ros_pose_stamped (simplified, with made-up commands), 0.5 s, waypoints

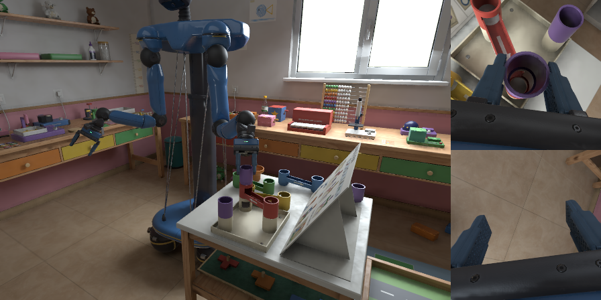R 452 -430 105, 53 -31 -79, 42 -72 56, 94. L 479 549 169, 65 29 -71, 41 -91 0, 48. Base. Camera 1299 874 543, -85 -42 -32, -45 89 0
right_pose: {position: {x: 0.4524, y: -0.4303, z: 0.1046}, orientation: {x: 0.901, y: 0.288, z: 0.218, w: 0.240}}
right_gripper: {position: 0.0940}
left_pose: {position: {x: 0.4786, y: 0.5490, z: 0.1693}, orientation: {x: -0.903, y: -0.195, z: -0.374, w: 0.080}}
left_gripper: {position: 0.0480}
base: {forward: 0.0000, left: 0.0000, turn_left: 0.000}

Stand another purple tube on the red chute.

right_pose: {position: {x: 0.4527, y: -0.4302, z: 0.1043}, orientation: {x: 0.901, y: 0.288, z: 0.218, w: 0.240}}
left_pose: {position: {x: 0.4789, y: 0.5493, z: 0.1559}, orientation: {x: -0.902, y: -0.195, z: -0.376, w: 0.081}}
left_gripper: {position: 0.0380}
